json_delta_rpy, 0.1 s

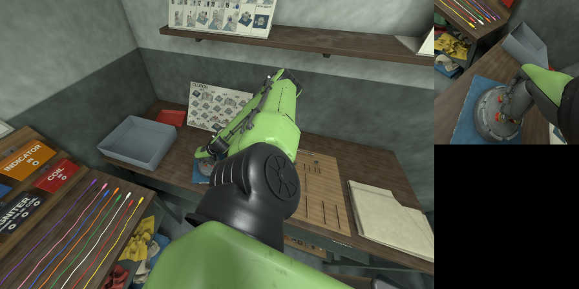R 302 -406 95, -8 -8 -99, 99 10 -9, 1, tips 18 34 106, 19 56 108, 7 43 74, -10 40 66. Base. Head -66 52. Camera 81 -69 766, 25 -56 -79, -91 -41 0

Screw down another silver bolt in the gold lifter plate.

{"arm": {"grip": 0.00, "thumb": {"thumb_x": 0.5, "thumb_y": 1.3, "thumb_z": -0.6}, "index": {"index_x": 0.5, "index_y": -1.0, "index_z": -0.7}, "middle": {"middle_x": 0.0, "middle_y": 0.0, "middle_z": -0.9}, "ring": {"ring_x": 0.0, "ring_y": 0.0, "ring_z": -1.5}}}
